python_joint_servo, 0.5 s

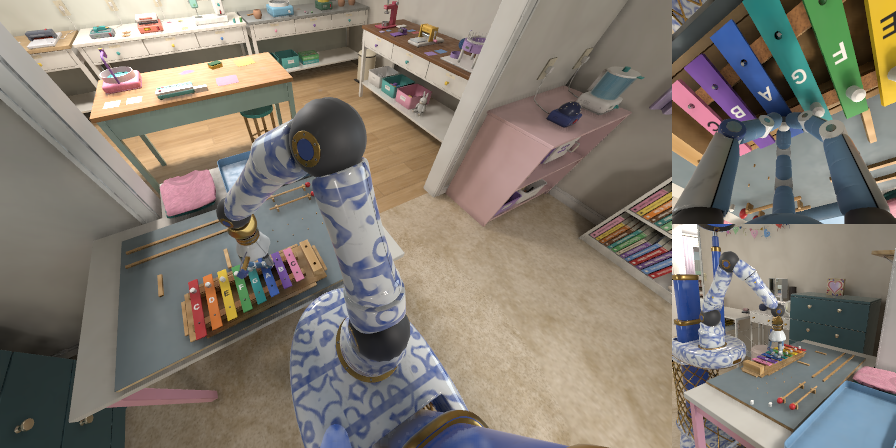R joints 4 27 36 121 -25 39 18, 406 169 71, 0 0 -100, 87 50 0, 8, tips 0 -11 146, 10 6 146, -12 6 146. Torso joints 464. Base. Camera 5 117 720, 53 -27 -80, -46 -89 0
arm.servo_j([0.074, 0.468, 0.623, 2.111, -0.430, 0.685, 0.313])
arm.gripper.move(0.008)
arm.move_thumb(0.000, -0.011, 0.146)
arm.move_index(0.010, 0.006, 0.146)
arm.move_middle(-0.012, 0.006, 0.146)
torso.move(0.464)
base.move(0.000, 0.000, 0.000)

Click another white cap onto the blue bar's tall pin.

arm.servo_j([0.078, 0.463, 0.627, 2.110, -0.422, 0.692, 0.306])
arm.gripper.move(0.012)
arm.move_thumb(0.000, -0.014, 0.146)
arm.move_index(0.012, 0.007, 0.146)
arm.move_middle(-0.014, 0.008, 0.146)
